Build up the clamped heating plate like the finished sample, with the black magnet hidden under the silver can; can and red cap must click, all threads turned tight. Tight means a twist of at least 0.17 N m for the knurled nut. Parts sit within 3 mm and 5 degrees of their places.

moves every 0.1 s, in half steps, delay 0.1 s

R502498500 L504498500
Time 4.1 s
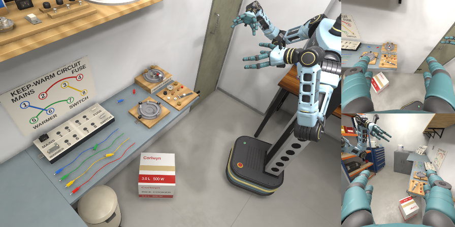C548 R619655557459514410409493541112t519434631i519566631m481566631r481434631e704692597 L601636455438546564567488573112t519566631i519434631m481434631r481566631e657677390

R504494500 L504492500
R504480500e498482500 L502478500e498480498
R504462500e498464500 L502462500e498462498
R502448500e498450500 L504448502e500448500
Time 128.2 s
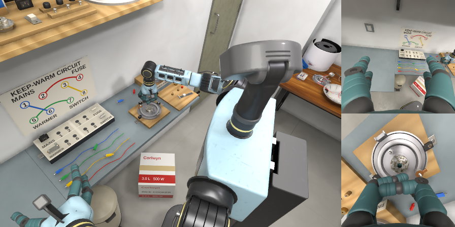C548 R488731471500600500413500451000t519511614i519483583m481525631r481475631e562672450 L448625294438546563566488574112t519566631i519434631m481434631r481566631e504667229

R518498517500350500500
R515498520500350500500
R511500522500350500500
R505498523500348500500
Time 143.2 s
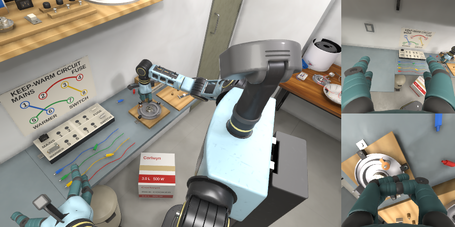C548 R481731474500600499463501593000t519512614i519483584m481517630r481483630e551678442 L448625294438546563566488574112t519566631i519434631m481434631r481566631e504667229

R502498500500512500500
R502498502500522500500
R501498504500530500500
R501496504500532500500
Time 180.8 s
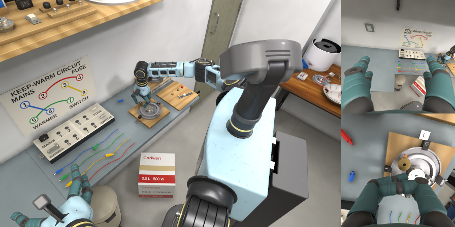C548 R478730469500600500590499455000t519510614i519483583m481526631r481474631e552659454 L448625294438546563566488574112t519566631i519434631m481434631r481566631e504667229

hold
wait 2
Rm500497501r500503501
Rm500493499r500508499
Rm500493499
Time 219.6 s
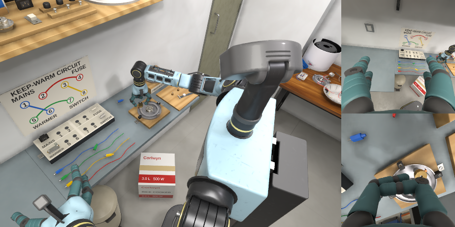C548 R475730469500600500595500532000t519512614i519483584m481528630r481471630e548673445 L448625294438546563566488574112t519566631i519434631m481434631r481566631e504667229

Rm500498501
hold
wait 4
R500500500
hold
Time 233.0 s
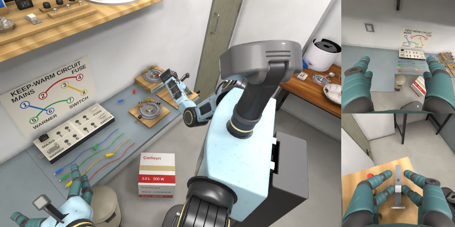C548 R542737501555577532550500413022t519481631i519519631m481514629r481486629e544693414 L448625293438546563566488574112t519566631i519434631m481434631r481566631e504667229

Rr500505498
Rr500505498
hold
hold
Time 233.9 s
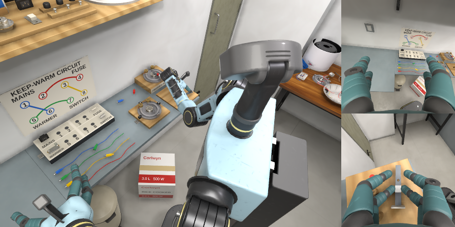C548 R542731501555577533551500414022t519481631i519519631m481513629r481487629e544693413 L448625294438546563566488574112t519566631i519434631m481434631r481566631e504667229

R482396483500448500500
R462402470500428500500
R443414459500418500500e533524442
R425434449500414498500
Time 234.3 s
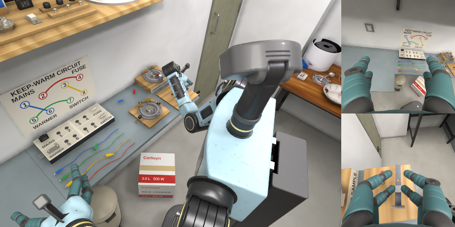C548 R537716497541577548576501435022t519481631i519519631m481513629r481487629e546696405 L448625293438546563566488574112t519566631i519434631m481434631r481566631e504666229

R416452441500412498500
R412468435500410500500
R413480429500410500500e547516444
R416490421498410502500e554514447
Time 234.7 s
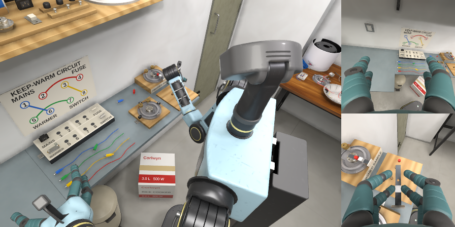C548 R522709488514577562597500478022t519481631i519519631m481513629r481487629e553699396 L448625293438546563566488574112t519566631i519434631m481434631r481566631e504666229

R419498418498410502500e561512454
R424508414498412502500e567510459
R428516411500412502500
R434526410500410502500
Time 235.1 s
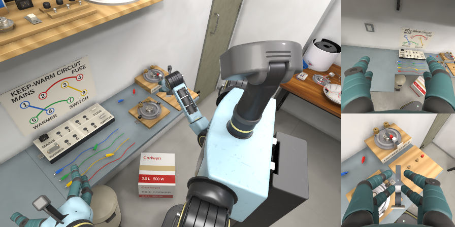C548 R509710475484577562597500526022t519481631i519519631m481513629r481487629e563701389 L448625293438546563566488574112t519566631i519434631m481434631r481566631e504666229

R441534409498410502500
R450544414498416502500
R459554423498424502500
R472558445498446502500e558496502
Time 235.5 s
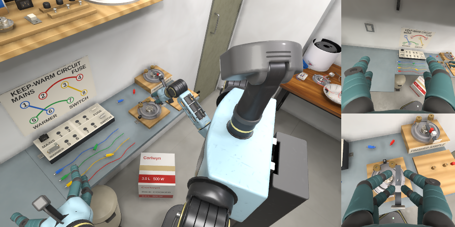C548 R499716461458577548575500566022t519481631i519519631m481513629r481487629e574701386 L448625293438546563566488574112t519566631i519434631m481434631r481566631e504666229

R483558467
R492542485
R499524494
hold
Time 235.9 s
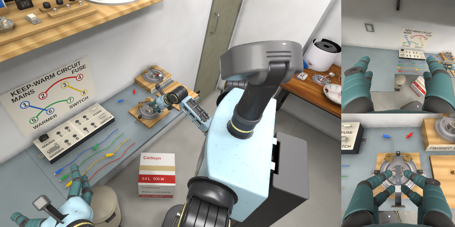C548 R497723456452577541566501575022t519481631i519519631m481513629r481487629e579700386 L448625293438546563566488574112t519566631i519434631m481434631r481566631e504666229

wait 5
R502500502
hold
hold
hold
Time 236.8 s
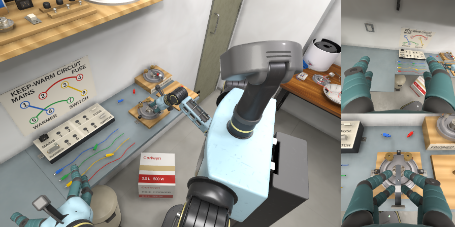C548 R497724456452577541566501575022t519481631i519519631m481513629r481487629e579700386 L448625293438546563566488574112t519566631i519434631m481434631r481566631e504666229

R502502500502500500500
R504506501506500499500
R504508501
R504508501504500499500
R502508500
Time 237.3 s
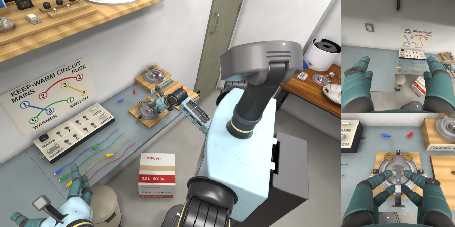C548 R497725456452577543566498575022t519481631i519519631m481513629r481487629e580700385 L448625293438546563566488574112t519566631i519434631m481434631r481566631e504666229

R502508500
R502510500
R504512501
R504514501
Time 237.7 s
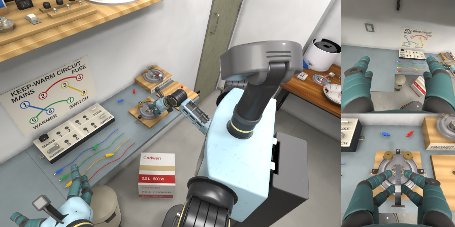C548 R497726456452577543566498575022t519481631i519519631m481513629r481487629e580700384 L448625293438546563566488574112t519566631i519434631m481434631r481566631e504666229

R502498500
hold
hold
hold
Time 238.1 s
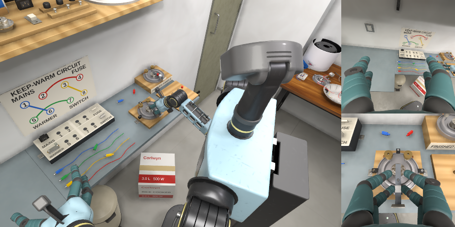C548 R497726456452577543566498575022t519481631i519519631m481513629r481487629e580700384 L448625293438546563566488574112t519566631i519434631m481434631r481566631e504666229

hold
hold
R504492503495500493500
R501488504488502488500
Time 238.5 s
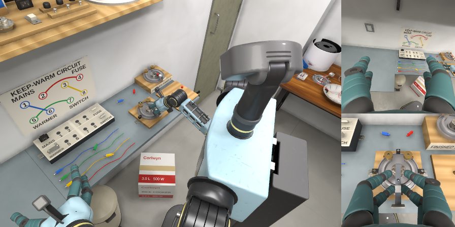C548 R497726456453577543566498576022t519481631i519519631m481513629r481487629e580700385 L448625293438546563566488574112t519566631i519434631m481434631r481566631e504666229

R501488504
R502492502491502493500
R502496502496500497500
hold
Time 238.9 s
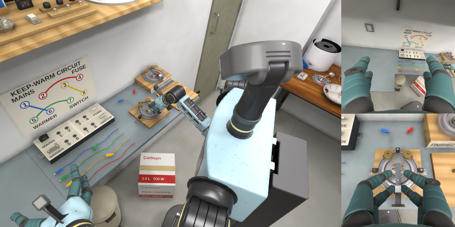C548 R497725457457582539566499575022t519481631i519519631m481513629r481487629e576701387 L448625293438546563566488574112t519566631i519434631m481434631r481566631e504666229

hold
hold
R502500500498500500500
R502500500494500499500
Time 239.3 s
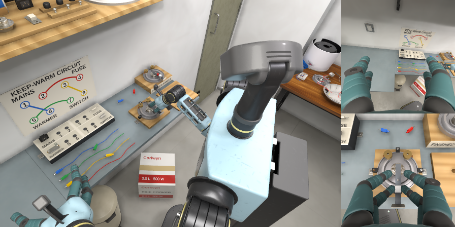C548 R497725457457582539566499575022t519481631i519519631m481513629r481487629e576701388 L448625293438546563566488574112t519566631i519434631m481434631r481566631e504666229

R502502502494500501500
R502504502
R502508500
R502508500
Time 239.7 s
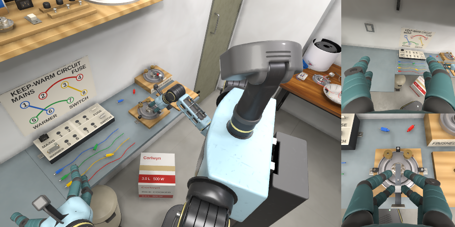C548 R496725457457582537566501575022t519481631i519519631m481513629r481487629e575701388 L448625293438546563566488574112t519566631i519434631m481434631r481566631e504666229

R504510501
R504510501
R502512500
R502514500
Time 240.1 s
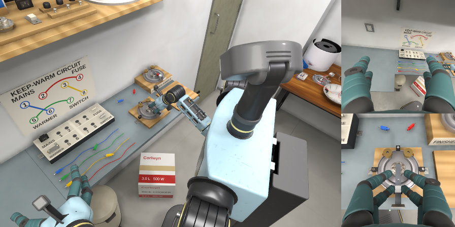C548 R497727457457583537566501575022t519481631i519519631m481513629r481487629e576701388 L448625293438546563566488574112t519566631i519434631m481434631r481566631e504666229

R502512500
hold
hold
hold
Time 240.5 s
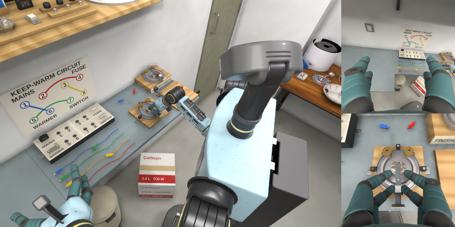C548 R497729457457583537566501575022t519481631i519519631m481513629r481487629e576701387 L448625293438546563566488574112t519566631i519434631m481434631r481566631e504666229

hold
Rm500502499r500498499
hold
Rm500502499r500498499
Rm500503500r500497500
Rm500504501r500495501
